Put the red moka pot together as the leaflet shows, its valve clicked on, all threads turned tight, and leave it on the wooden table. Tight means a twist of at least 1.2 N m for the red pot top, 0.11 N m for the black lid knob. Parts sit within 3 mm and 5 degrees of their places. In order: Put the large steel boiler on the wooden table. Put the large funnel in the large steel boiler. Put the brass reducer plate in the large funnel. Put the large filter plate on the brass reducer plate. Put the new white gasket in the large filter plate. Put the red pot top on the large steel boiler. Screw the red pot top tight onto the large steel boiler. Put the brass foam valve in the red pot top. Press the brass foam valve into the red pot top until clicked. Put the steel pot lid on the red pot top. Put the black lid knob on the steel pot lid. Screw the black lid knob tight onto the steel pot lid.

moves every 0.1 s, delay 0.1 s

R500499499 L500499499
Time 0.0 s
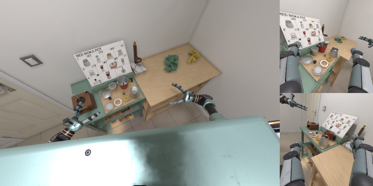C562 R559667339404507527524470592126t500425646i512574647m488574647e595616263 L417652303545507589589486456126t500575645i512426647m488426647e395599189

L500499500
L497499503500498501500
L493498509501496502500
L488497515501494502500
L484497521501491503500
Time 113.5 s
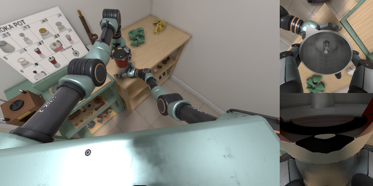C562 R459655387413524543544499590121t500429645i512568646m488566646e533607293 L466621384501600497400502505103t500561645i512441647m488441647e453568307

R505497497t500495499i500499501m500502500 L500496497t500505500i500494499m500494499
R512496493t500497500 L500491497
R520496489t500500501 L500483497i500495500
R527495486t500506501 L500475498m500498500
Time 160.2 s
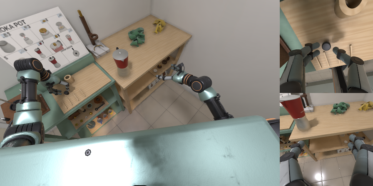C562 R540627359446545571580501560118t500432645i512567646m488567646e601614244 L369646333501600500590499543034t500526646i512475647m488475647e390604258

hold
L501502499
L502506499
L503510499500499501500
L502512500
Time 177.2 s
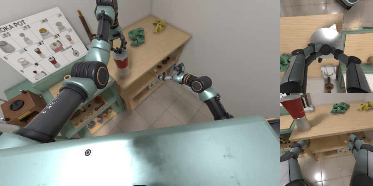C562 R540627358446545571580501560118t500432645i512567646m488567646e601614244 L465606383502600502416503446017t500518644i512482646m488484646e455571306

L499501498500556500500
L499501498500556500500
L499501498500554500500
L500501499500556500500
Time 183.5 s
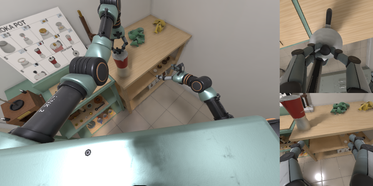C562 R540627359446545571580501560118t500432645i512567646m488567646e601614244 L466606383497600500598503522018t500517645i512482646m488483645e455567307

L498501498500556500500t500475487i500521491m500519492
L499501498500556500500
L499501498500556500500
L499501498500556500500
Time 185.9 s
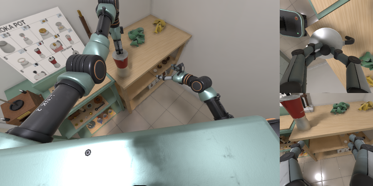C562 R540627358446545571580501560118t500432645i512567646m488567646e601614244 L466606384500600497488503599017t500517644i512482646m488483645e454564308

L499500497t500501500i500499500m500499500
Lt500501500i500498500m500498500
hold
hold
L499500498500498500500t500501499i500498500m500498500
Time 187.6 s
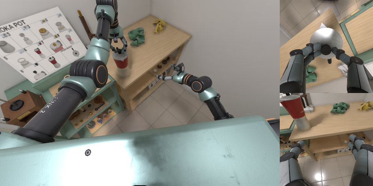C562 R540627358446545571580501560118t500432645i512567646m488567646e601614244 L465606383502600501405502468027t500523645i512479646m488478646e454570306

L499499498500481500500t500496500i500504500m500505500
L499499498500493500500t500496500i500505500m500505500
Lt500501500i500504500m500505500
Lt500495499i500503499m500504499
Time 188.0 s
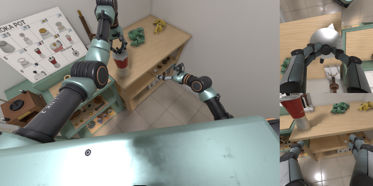C562 R540627358446545571580501560118t500432645i512567646m488567646e601614244 L465606383502600501416502446022t500520645i512481647m488482647e454570306

Lt500484494i500511496m500511496
Lt500474487i500518492m500517492
Lt500473486i500520491m500520491
Lt500473486i500521491m500520491
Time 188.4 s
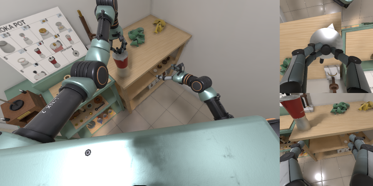C562 R540627358446545571580501560118t500432645i512567646m488567646e601614244 L465606383502600501416502446018t500518645i512482646m488484646e454570306

Lt500474487
Lt500479491i500517494m500516494
Lt500482493i500515495m500514495
hold
Lt500481492
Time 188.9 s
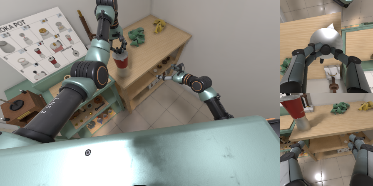C562 R540627358446545571580501560118t500432645i512567646m488567646e601614244 L465606383502600501416502446018t500518645i512482646m488484646e454570306

L499502499
L499506499500502500500
L499509499500510500500t500480491i500516494m500515494
L499511499500520500500t500477489i500519492m500517493
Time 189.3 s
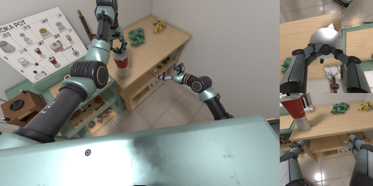C562 R540627359446545571580501560118t500432645i512567646m488567646e601614245 L465606384502600502412503452018t500518645i512482646m488484646e454570307

L499511499499529500500t500475488i500521492m500519492
L499511499499536500500t500474487i500522491m500520492
L500511499499534500500i500521492
L500510499499528500500
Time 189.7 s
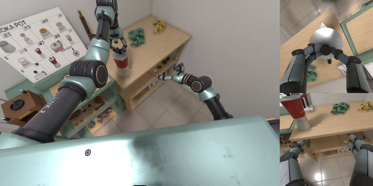C562 R540627359446545571580501560118t500432645i512567646m488567646e601614245 L465607384503600501400503495017t500518644i512482646m488484646e454569307

L499510499499526500500
L499510499499527500500
L500510499499526500500
L500510498499524500500
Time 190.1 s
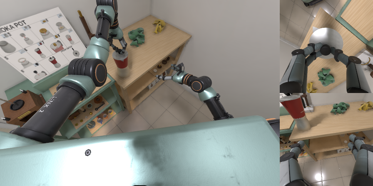C562 R540627359446545571580501560118t500432645i512567646m488567646e601614245 L465607384503600500406502533017t500517644i512482646m488484646e453568308

L499510498499522500500
L499510498499520500500
L499510498499519500500
L499510498499518500500
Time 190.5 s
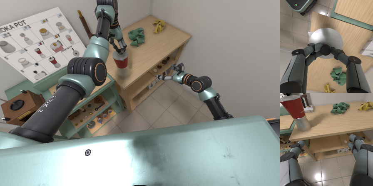C562 R540627359446545571580501560118t500432645i512567646m488567646e601614245 L465607384503600500418502557017t500517644i512482646m488484646e453567308

L499510498499516500500
L499510498499514500500
L499510498499514500500
L499510498499515500500
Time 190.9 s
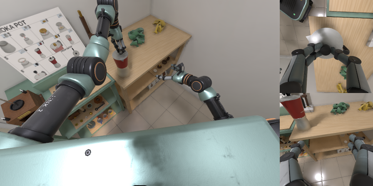C562 R540627359446545571580501560118t500432645i512567646m488567646e601614245 L465607384502600499435502576017t500517644i512482646m488484646e453566308

L499510498499515501500
L499510498499514501500
L499510498499511500500
L499510498499507500500
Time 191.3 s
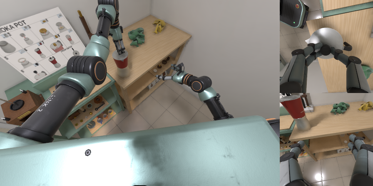C562 R540627359446545571580501560118t500432645i512567646m488567646e601614245 L465607384501600499450502587017t500517644i512482646m488484646e453566308

L499510498499506500500
L499510498499506500500
L499510498498505500500
L499510498498505500500
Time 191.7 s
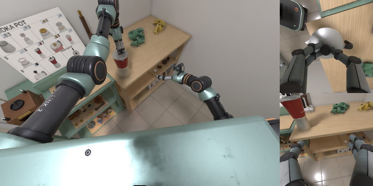C562 R540627359446545571580501560118t500432645i512567646m488567646e601614245 L466607384501600498456502590017t500517644i512482646m488484646e454565309

L499500500500499500500
hold
hold
hold
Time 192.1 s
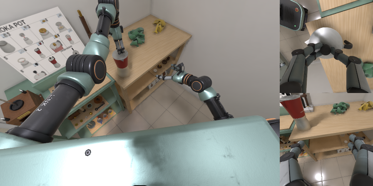C562 R540627359446545571580501560118t500432645i512567646m488567646e601614244 L466606384501600498455502589017t500517644i512482646m488484646e454565308

hold
Lt500483493i500514495m500514495
Lt500496499i500504499m500503499
L499500498t500501500i500499500m500499500
Lt500502500i500498500m500498500
Li500498500m500498500
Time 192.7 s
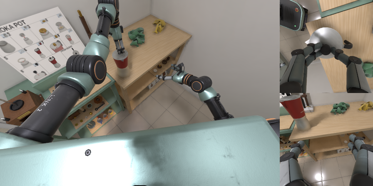C562 R540627359446545571580501560118t500432645i512567646m488567646e601614244 L466606384501600498455502589021t500520645i512481646m488483646e454565308

hold
L499498498t500505500i500495500m500493500
L499492498t500512500i500491500m500487500
L498486499501500500500t500508500i500495500m500492500
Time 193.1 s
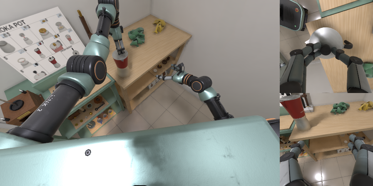C562 R540627358446545571580501560118t500432645i512567646m488567646e601614244 L466606384501600498455502589028t500523645i512477646m488478646e454565308

L496486500503500500500t500510500i500491500m500490500
L490486501506500500500
L481485502510500500500
L472484502514500501500m500498500
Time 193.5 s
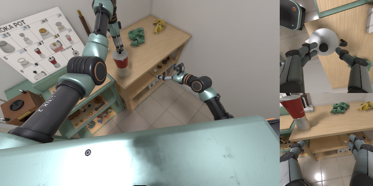C562 R540627358446545571580501560118t500432645i512567646m488567646e601614244 L461599385501600507455494589050t500534645i512468646m488467646e453569307

L467489497516500501500
L466494493516500501500
L465498489517500501500
L464502482517500501500
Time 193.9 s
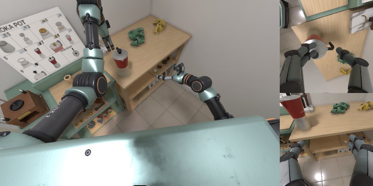C562 R540627358446545571580501560118t500432645i512567646m488567646e601614244 L449596384500596528456474586051t500535645i512467646m488466646e451581302

L464507475517500502500
L467510472516500502500
L469513468515500501500
L477510473512500501500
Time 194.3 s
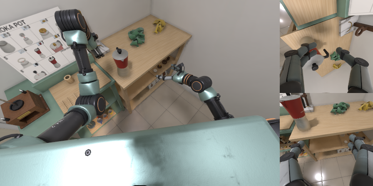C562 R540627358446545571580501560118t500432645i512567646m488567646e601614244 L435599374498586551457453577051t500535645i512467646m488466646e446601289

L487506483507500501500
L495503492503500500500
hold
L500500499
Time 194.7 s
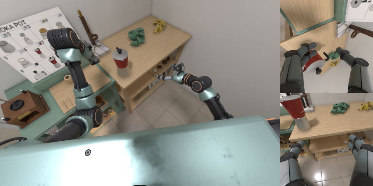C562 R540627359446545571580501560118t500432645i512567646m488567646e601614244 L430602368497580559457445572051t500535645i512467646m488466646e441611279

hold
L499499498
hold
hold
hold
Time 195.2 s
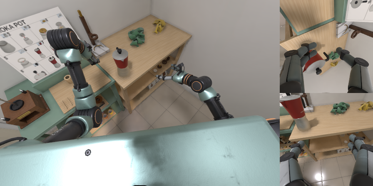C562 R540627359446545571580501560118t500432645i512567646m488567646e601614244 L430602368497580559457445572051t500535645i512467646m488466646e440612278

hold
hold
hold
hold
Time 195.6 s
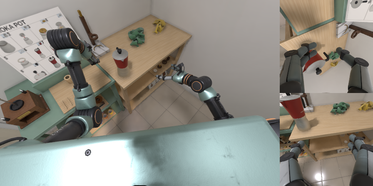C562 R540627359446545571580501560118t500432645i512567646m488567646e601614244 L430602368497581559457446572051t500535645i512467646m488466646e440612278

hold
hold
hold
hold
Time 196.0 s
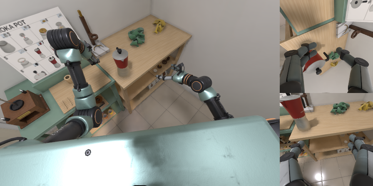C562 R540627359446545571580501560118t500432645i512567646m488567646e601614244 L430602368497581559457446572051t500535645i512467646m488466646e440612278

done
